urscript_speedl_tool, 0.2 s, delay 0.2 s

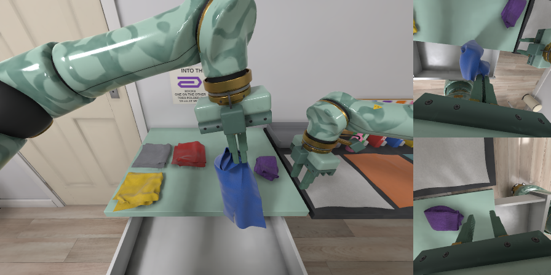R 269 357 306, 1 100 0, 9 0 -100, 34. L 64 200 229, 23 97 -4, 97 -24 -9, 4. Base. Head 0 34. Camera 1214, 0 57 82, 100 0 0

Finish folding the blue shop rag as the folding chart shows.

speedl(in_tool([0.000, 0.000, 0.000, 0.00, 0.00, 0.00]), a=5) # right
rq_move(176) # right
speedl(in_tool([0.116, -0.014, 0.010, -0.07, 0.11, -0.01]), a=5) # left
rq_move(249) # left
set_base([0.000, 0.000, 0.00])
set_head([0.00, 0.00])
